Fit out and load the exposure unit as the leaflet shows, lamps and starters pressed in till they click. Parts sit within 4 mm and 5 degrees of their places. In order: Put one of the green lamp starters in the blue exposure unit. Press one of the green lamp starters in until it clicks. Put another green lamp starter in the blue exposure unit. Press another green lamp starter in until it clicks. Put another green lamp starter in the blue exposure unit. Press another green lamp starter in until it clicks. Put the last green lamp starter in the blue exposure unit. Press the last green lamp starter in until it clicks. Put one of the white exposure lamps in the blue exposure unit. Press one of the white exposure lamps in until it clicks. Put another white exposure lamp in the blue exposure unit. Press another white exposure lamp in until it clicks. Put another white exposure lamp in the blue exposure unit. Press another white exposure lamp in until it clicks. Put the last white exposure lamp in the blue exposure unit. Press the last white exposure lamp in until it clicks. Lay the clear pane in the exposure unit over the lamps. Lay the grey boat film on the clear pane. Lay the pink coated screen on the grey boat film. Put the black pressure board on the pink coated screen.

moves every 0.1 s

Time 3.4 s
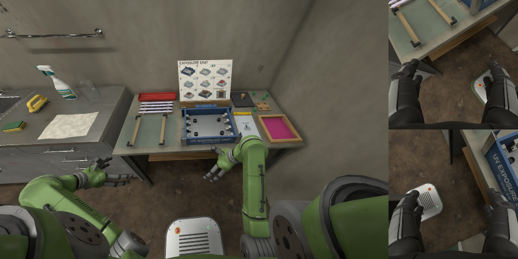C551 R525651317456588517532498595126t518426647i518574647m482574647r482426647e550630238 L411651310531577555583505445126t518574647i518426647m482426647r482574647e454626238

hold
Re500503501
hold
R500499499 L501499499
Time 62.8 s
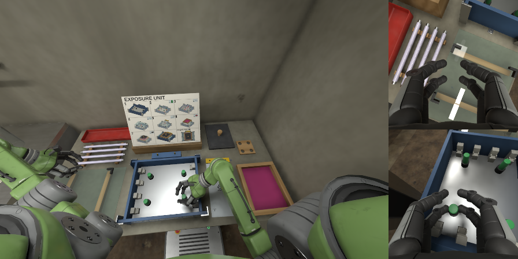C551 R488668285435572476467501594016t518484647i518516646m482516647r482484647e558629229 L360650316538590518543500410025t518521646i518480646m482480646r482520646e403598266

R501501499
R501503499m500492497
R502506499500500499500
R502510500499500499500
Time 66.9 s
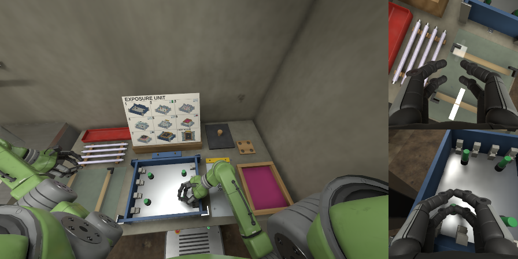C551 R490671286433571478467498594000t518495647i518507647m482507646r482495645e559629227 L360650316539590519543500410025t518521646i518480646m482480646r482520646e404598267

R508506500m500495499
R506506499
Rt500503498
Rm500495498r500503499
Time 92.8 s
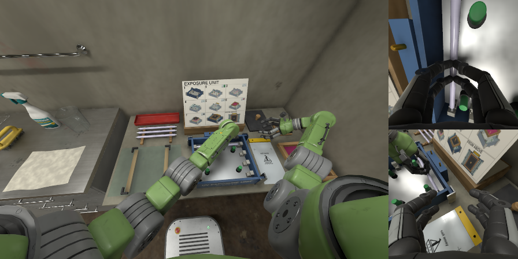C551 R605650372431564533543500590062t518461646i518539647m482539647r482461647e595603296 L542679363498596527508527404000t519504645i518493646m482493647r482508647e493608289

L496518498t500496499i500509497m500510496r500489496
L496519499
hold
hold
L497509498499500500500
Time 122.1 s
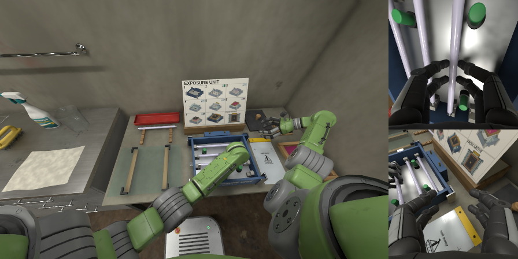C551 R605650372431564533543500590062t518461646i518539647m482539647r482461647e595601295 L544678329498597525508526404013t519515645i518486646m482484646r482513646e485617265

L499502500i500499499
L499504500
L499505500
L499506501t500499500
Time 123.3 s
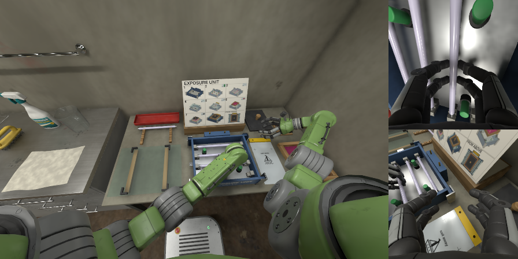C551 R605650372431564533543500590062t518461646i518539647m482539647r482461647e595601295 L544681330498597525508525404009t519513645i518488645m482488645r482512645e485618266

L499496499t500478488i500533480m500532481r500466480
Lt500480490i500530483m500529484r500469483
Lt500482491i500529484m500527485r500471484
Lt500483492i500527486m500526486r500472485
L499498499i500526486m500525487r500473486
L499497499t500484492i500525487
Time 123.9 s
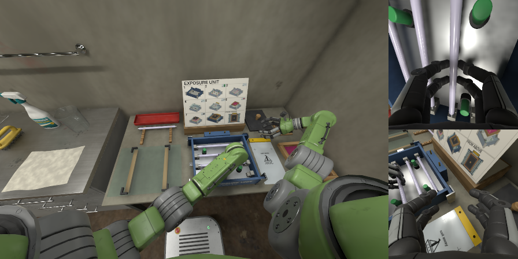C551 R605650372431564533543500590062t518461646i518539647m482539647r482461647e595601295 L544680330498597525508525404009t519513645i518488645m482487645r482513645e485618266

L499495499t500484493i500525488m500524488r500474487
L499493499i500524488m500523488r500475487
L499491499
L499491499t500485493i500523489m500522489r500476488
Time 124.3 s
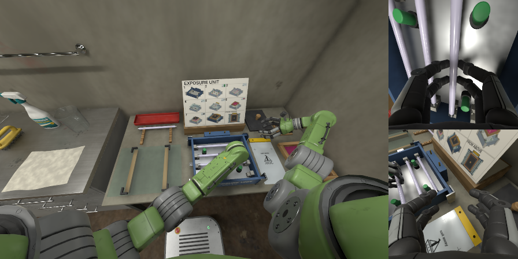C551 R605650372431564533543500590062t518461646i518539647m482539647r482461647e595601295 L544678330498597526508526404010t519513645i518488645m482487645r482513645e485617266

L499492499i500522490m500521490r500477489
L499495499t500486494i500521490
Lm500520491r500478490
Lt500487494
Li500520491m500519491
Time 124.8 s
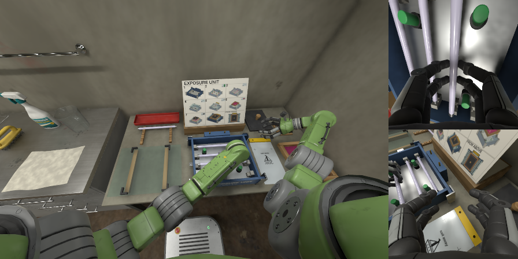C551 R605650372431564533543500590062t518461646i518539647m482539647r482461647e595601295 L544676330498597525508525404010t519514645i518488646m482487645r482513646e485616266

Li500519491r500479490
L500500499
L500503499
L499506499t500488495m500518492
L499508498500499501500
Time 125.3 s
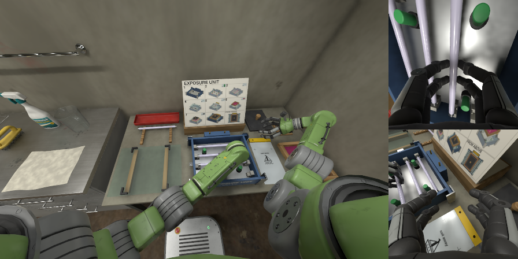C551 R605650372431564533543500590062t518461646i518539647m482539647r482461647e595601295 L544678330498597525508525404010t519514645i518487646m482487645r482513646e485617266

L499509499
L500508499
L499506499i500518492r500480491
Lt500491496i500514494m500514494r500485493
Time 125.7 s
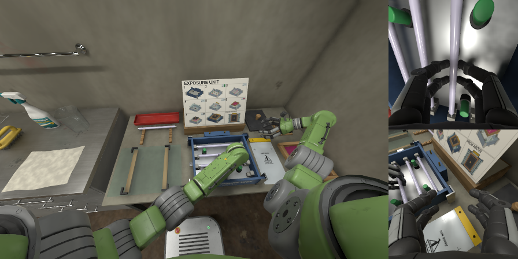C551 R604650372431564533543500590062t518461646i518539647m482539647r482461647e595601295 L544682330497597525508525404010t519514645i518487646m482487645r482513646e486617266

L499501499t500497499i500505498m500505498r500495498
L499500499t500501500i500499500m500499500r500501500
Lt500501500i500499500m500499500
Lt500502500i500499500m500498500r500501500
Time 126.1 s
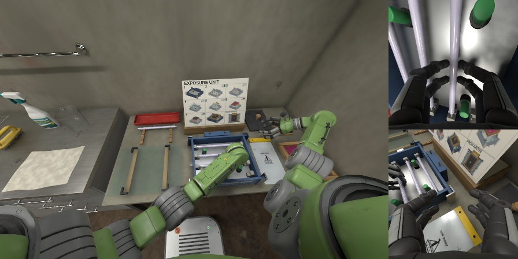C551 R605650372431564533543500590062t518461646i518539647m482539647r482461647e595601295 L544682330497597525508525404014t519516646i518485646m482485646r482515646e486618266

Lm500499500
L499499499
L498495497501501500500t500499500
L498492496501501499500t500499501i500501501m500501501r500498501
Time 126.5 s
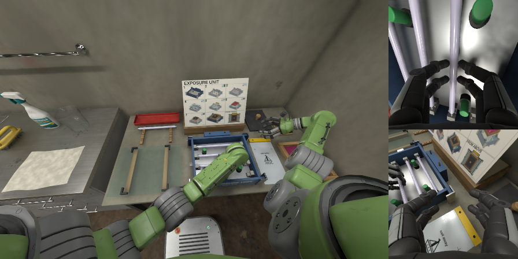C551 R604650372431564533543500590062t518461646i518539647m482539647r482461647e595601295 L544681330497597526508526404015t519516646i518485646m482484646r482516646e485618266

L498490496500501499500t500497501i500504501m500503501r500496501
L499489497t500496500r500495500
L499491497t500495500i500506500m500505500r500494500
L500494498t500495500i500506500m500505500r500494500
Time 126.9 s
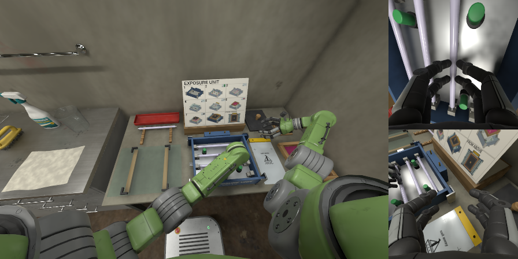C551 R605650372431564533543500590062t518461646i518539647m482539647r482461647e595601295 L544677329498597526507526404005t519511646i518490647m482488647r482510647e484617265

Lt500495500i500506500m500505500r500495500
L499500499t500495500i500505500m500505500r500495500
L499503499t500495500m500505500
L498504500t500492496i500513493m500512494r500487494
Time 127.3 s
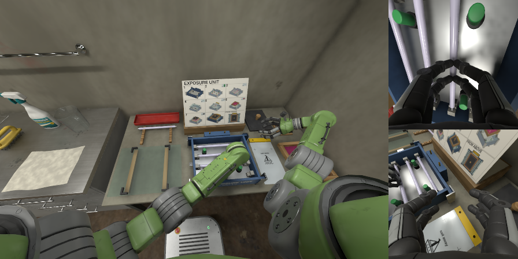C551 R605650372431564533543500590062t518461646i518539647m482539647r482461647e595601295 L544677329498597526507526404000t519507647i518493648m482493647r482506648e484617265

L497507499t500487493i500522489m500520490r500479489
L496512499t500495497i500512495m500508496r500489495
L495515499t500499499i500508497m500503499r500493497
L495519500i500507497m500502499r500494497
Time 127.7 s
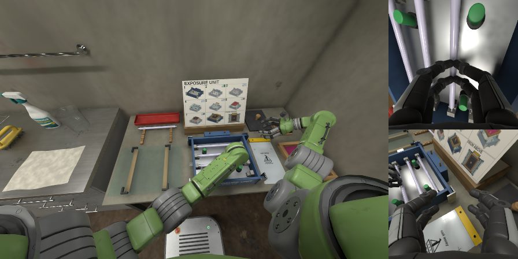C551 R605650373431564533543500590062t518461646i518539647m482539647r482461647e595602296 L545678330499596527508527404000t519506646i518494647m482495645r482507647e485618266

L494521500t500499499m500502499
L494522499
Lm500501500
hold
hold
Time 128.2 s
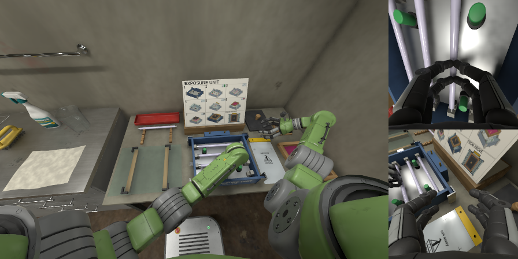C551 R605650373431564533543500590062t518461646i518539647m482539647r482461647e596602297 L545678331499596528508528404000t519506646i518493646m482495644r482507646e485618266

L496510499r500494499
L498500499i500507499r500495499
L499498499t500502500i500502499m500498501r500500499
L499498499t500508501i500493500m500491501r500508500
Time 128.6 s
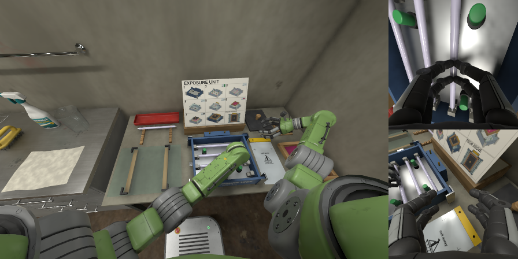C551 R604650372431564533543500590062t518461646i518539647m482539647r482461647e595601294 L544677329498597526508526404000t519508646i518494646m482493646r482508646e484617264

L498499498t500512501i500487500m500487501r500513500
L498500498i500487501m500488501
L499501499
L499503500m500497500
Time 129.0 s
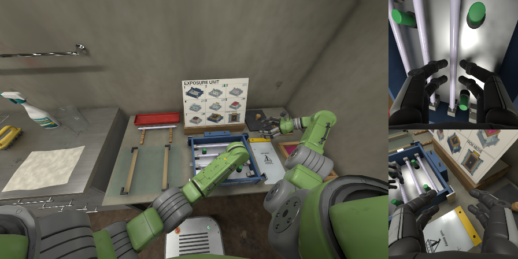C551 R605649372431564533543500590062t518461646i518539647m482539647r482461647e595601295 L544678329498597526507526404022t519519647i518481647m482480647r482520646e485617265

L499506501i500499500
L499508501r500499500
L499506501m500501500
Lt500497500i500503500m500502500r500498500
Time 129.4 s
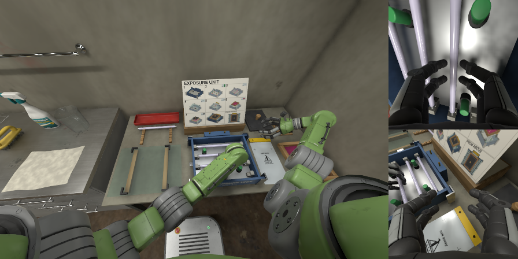C551 R604650372431564533543500590062t518461646i518539647m482539647r482461647e595601295 L544681330498597525507526404023t519519647i518481647m482480646r482519646e485618265

L499501499t500495500i500505500m500505500r500495500
L499501499
Lt500497499i500505498m500504499r500496499
Lt500489495i500516493m500515494r500485494
L499498500t500499500i500501500m500501500r500499500
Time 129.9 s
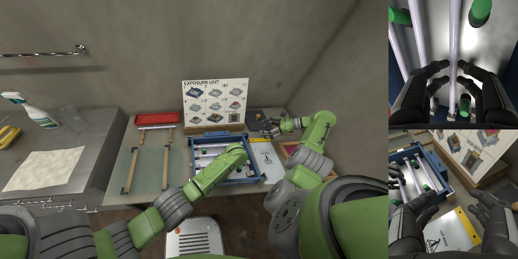C551 R605650372431564533543500590062t518461646i518539647m482539647r482461647e595601295 L544681330498597526507526404012t519514646i518486646m482486646r482514646e485618265

L499496499t500497499i500504499m500502499r500497499
L499496499t500492497i500511496m500509497r500490496
Lt500487494i500517492m500516493r500482492
Lt500488495i500515493m500513494r500484493
Lt500490496i500513495m500511496r500486494
L499497499i500512495m500510496
L499496499
L499495499t500491496r500487495
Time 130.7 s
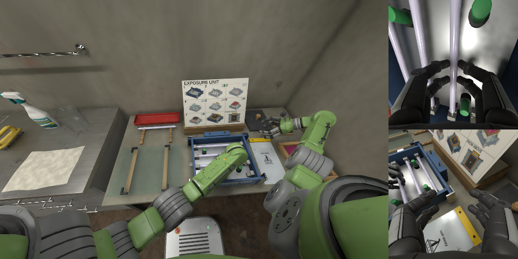C551 R604650372431564533543500590062t518461646i518539647m482539647r482461647e595601294 L544681330498597525507525404011t519514646i518487646m482487645r482514646e484618265

Li500511495m500509496
L499495499i500511496m500509497
Lr500487495
hold
Lt500493497i500507497m500505498r500490496
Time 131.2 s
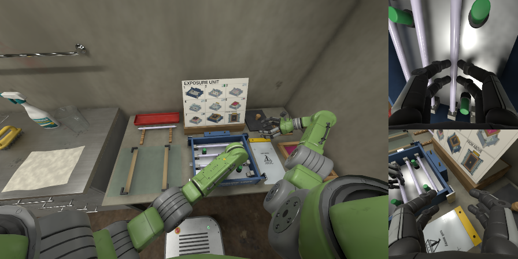C551 R604650372431564533543500590062t518461646i518539647m482539647r482461647e595601295 L544680330498597526507526404009t519514646i518489646m482489645r482514646e484617265

L499499499t500498499i500502499m500501499r500497499
L499499499t500501500i500499500m500499500r500501500
L497492498t500502500i500497500m500497500r500502500
L494484498t500501500i500499500m500499500r500501500
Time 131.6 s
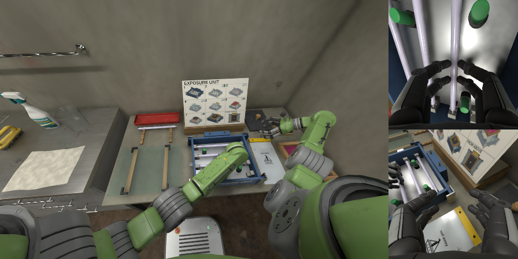C551 R604650372431564533543500590062t518461646i518539647m482539647r482461647e595601295 L544678330498597526507526404011t519515646i518488646m482488645r482515646e484617265

Re501498501 L485477502501500500500t500503500i500495500m500496500r500503500e493499499
L475474509t500505500i500493501m500494501r500505500e489500500
L465477518m500493501
L458483525501500501500t500503501
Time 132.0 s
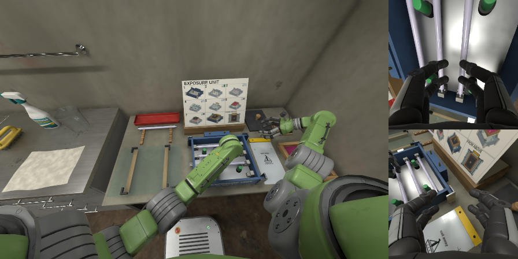C551 R604650372431564533543500590062t518461646i518539647m482539647r482461647e595601295 L534669334499596527507527404022t519520646i518482646m482482646r482519646e479617265

L455487528m500497501
L455489529502500501500i500499500
L455489529
L455489529502500500500i500499500
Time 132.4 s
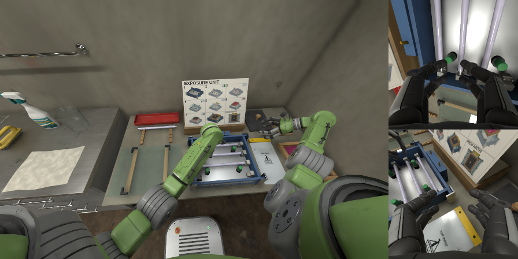C551 R605650372431564533543500590062t518461646i518539647m482539647r482461647e595601295 L516664347498596529507529404024t519521647i518480646m482480647r482520646e472617267

L455488528
L454489528502500501500
L454489529
L455491529502499500500
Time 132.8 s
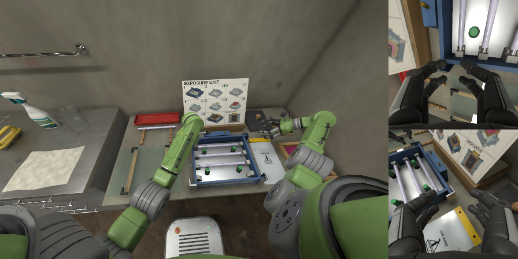C551 R605650372431564533543500590062t518461646i518539647m482539647r482461647e595601295 L497659360498595530507531405025t519521647i518480646m482479647r482520646e466616272

L455495529
L455500528502500501500
L455505528
L455509528502500501500
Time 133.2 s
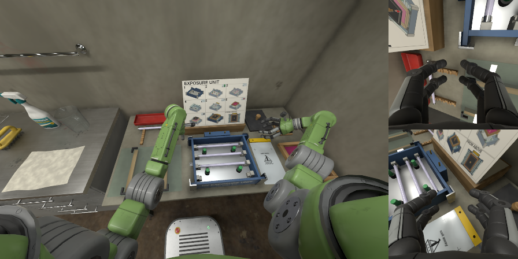C551 R605650372431564533543500590062t518461646i518539647m482539647r482461647e595601295 L478659372498595532507532406025t519521647i518480646m482479647r482520646e461615279

L455512528502500500500
L456515527502500500500
L456516528503500500500
L456516528
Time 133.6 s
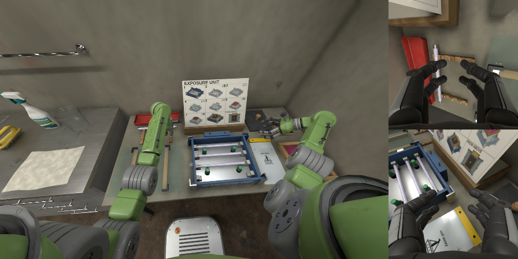C551 R605650372431564533543500590062t518461646i518539647m482539647r482461647e595601294 L459665385498594534507534406025t519521647i518480646m482479647r482520646e455615287

L457516527
L458517527502500501500
L460519526503500501500
L463518523
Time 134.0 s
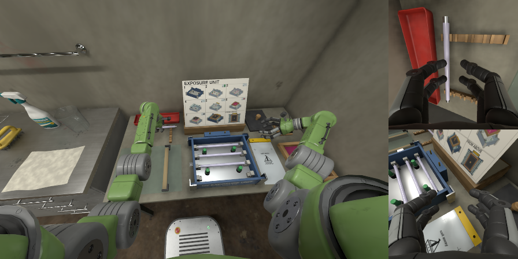C551 R605650372431564533543500590062t518461646i518539647m482539647r482461647e596601294 L441673397497593536507536407025t519521647i518480646m482479647r482520646e448612297

L473514516502500500500
L483508509
L492504503
hold
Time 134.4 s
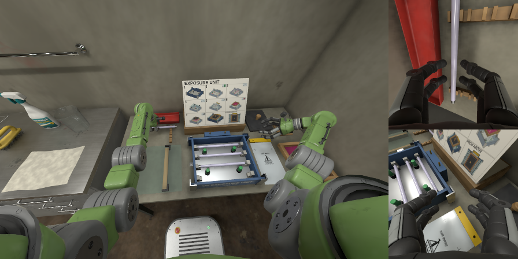C551 R605650371431564533543500590062t518461646i518539647m482539647r482461647e596601294 L433677402497593537507537407025t519521647i518480646m482479647r482520646e444609303

L500500499
hold
hold
hold
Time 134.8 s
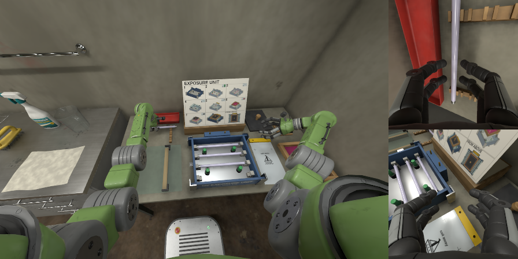C551 R605650372431564533543500590062t518461646i518539647m482539647r482461647e596601294 L433678403497593537506537407025t519521647i518480646m482479647r482520646e444609303

Re500505501 L500501498e500498502
L500504499
L500509500500499500500
L500512503
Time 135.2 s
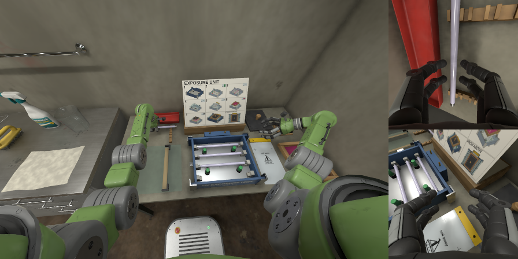C551 R605650372431564533543500590062t518461646i518539647m482539647r482461647e596602294 L433680403497593537507537407025t519521647i518480646m482479647r482520646e444608304

L500514503
L499513504t500496499i500502500m500503500r500498500
L499510502t500494499i500505500m500505500r500496500
L499505501t500495500m500505500
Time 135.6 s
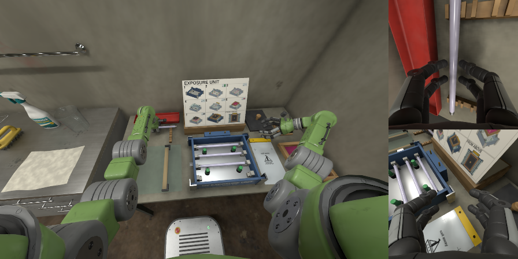C551 R605650372431564533543500590062t518461646i518539647m482539647r482461647e596602294 L433685405497593537507537407018t519516646i518482646m482483647r482518646e444606307

L499502499t500496500i500505500m500504500r500496500
Lt500499499i500503499m500503499
Lt500494498i500509497m500510497r500491497
Lt500489495i500516493m500517493r500484493
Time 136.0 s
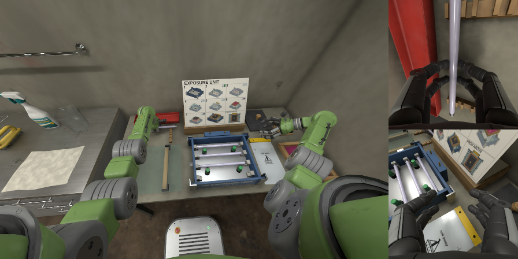C551 R605650372431564533543500590062t518461646i518539647m482539647r482461647e596602294 L433686405497593537507537408012t519514646i518486646m482486646r482514646e443606308

Lt500487495i500518492m500519492r500482492
L500497498
L500493498
L500486496
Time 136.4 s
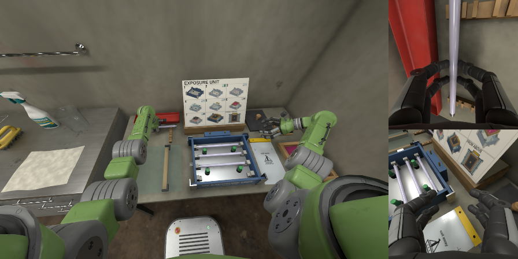C551 R605650371431564533543500590062t518461646i518539647m482539647r482461647e596602294 L433684405497593537507537407010t519513646i518487645m482487646r482514645e444606307

L500480492500500499500m500517492
L500475482498500499500e501508484
L501471470496500499500e502512478
L502471459494500500500
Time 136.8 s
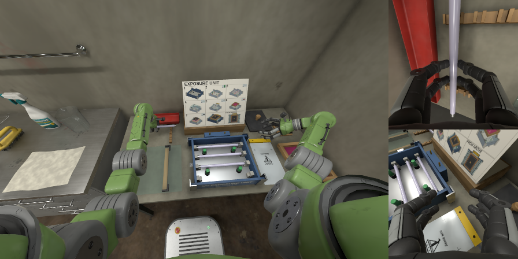C551 R605651371431564533543500590062t518461646i518539647m482539647r482461647e596603294 L434675396498594534508534406010t519513646i518487645m482487646r482514645e444612299

L503474452492500500500
L504478448491500499500
Re500504501 L504479448491500499500e501502485
L505480449491500499500
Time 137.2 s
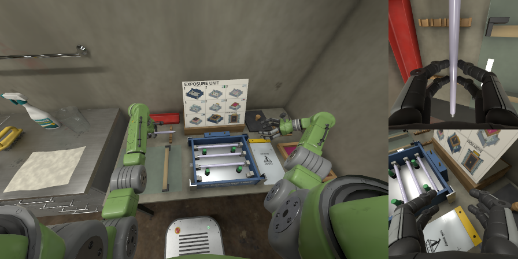C551 R605651372431564533543500590062t518461646i518539647m482539647r482461647e596603295 L436666375498597523508523403010t519513646i518487645m482487646r482514645e446616286

L510480452492500499500
L524481461492500499500
L537482471491500499500
L545487476490500499500
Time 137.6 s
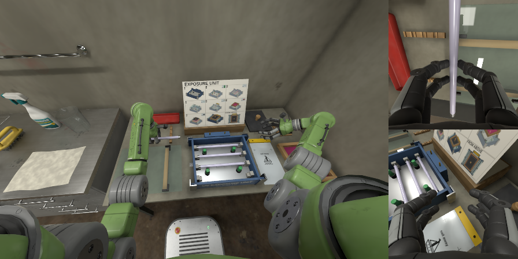C551 R605651372431564533543500590062t518461646i518539647m482539647r482461647e596604295 L448658360499599513508513401010t519513646i518487645m482487646r482514645e450614277

L549493477490500499500
L551499477491499499500
L551501477491499499500
L550502476491500499500
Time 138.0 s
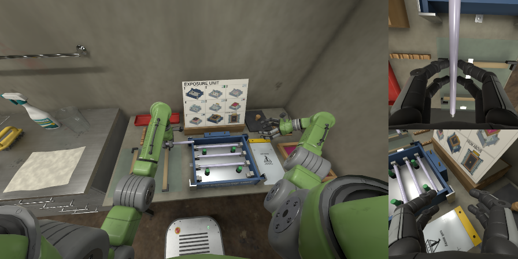C551 R605651372431564533543500590062t518461646i518539647m482539647r482461647e595604294 L469657350499600500508500400010t519513646i518487645m482487646r482514645e456609275

L551502476491500498500
L551502476491500498500
L551502476491500499500
L551502476491500499500
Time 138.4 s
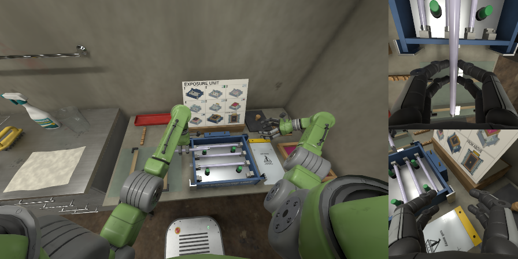C551 R605651372431564533543500590062t518461646i518539647m482539647r482461647e595604295 L491658340500599487508488401010t519513646i518487645m482487646r482514645e463604275

L550502477492500498500
L549504477492500498500e520497507
L549506476492500499500e522500509
L549507477492500499500e524500510
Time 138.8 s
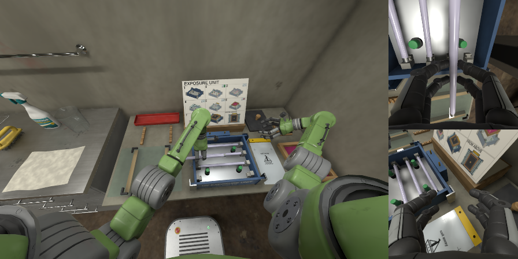C551 R605650372431564533543500590062t518461646i518539647m482539647r482461647e595604294 L512660330501597476508476403010t519513646i518487645m482487646r482514645e472601277

Re501499501 L550508477492500498500e525502510
L549511477492499498500
L548512477492499498500
L546516478492500498500
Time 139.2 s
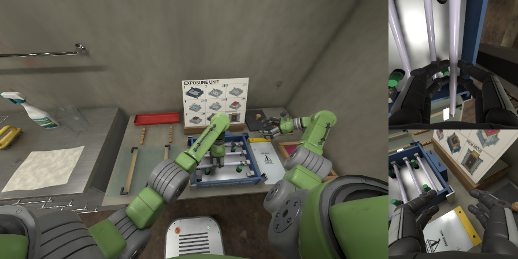C551 R605650372431564533543500590062t518461646i518539647m482539647r482461647e595603294 L533664320502593464508464407010t519513646i518487645m482487646r482514645e483600281

L542520480493500498500
L531524485495500499500
L519524490
L508516495
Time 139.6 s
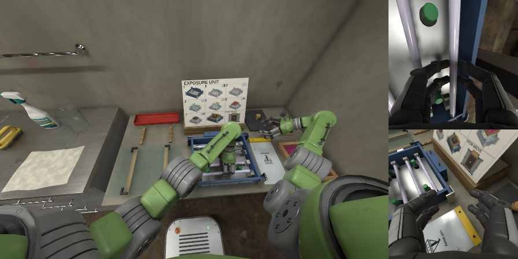C551 R604650372431564533543500590062t518461646i518539647m482539647r482461647e594603294 L545673314502591458508458410010t519513646i518487645m482487646r482514645e492601284

L502506498500500498500
hold
hold
hold
hold
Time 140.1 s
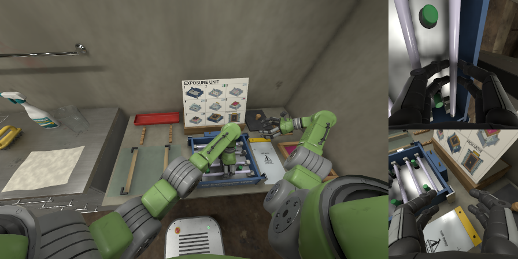C551 R605650372431564533543500590062t518461646i518539647m482539647r482461647e595603294 L546674315503591458507458410010t519513646i518487645m482487646r482514645e493602284

L498502499t500487494i500518492m500519491r500481491
L498504499t500486494
L498508498i500519492
L498511498r500480491
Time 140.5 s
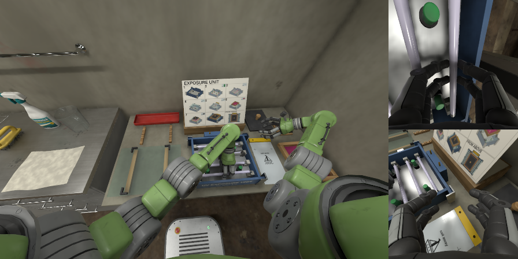C551 R604650372431564533543500590062t518461646i518539647m482539647r482461647e595603294 L545676315503591458507458410010t519513646i518487645m482487646r482513645e492603285

L498513498500501500500
L499511499
L499507498t500487494i500518492m500518492r500481492
L499504498t500490496i500514494m500514494r500486494
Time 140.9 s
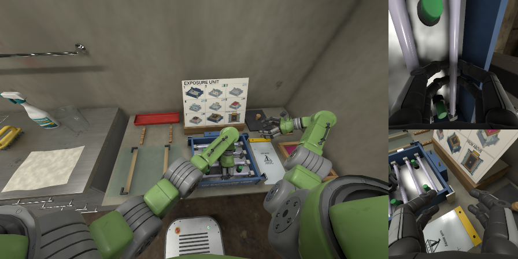C551 R604650372431564533543500590062t518461646i518539647m482539647r482461647e595603294 L545681314503590457506457410010t519513646i518487646m482487646r482513645e493605285

Lt500497498i500505498m500505498r500495498
L499500499t500501500i500499500m500499500r500501500
Lt500501500i500499500m500499500r500501500
Lt500501500i500498500m500498500r500501500
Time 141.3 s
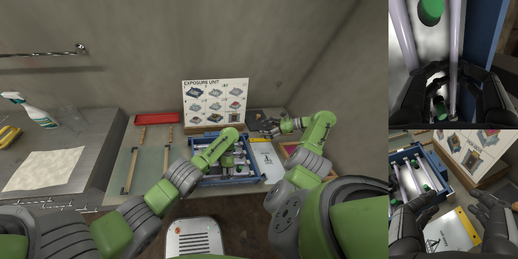C551 R605650372431564533543500590062t518461646i518539647m482539647r482461647e595603295 L545682314503591458506458410014t519515646i518485646m482486646r482516646e493605285

Lt500501500r500501500
hold
L499496500502499500500
L499492501505499500500t500499501i500501501m500501501r500499501
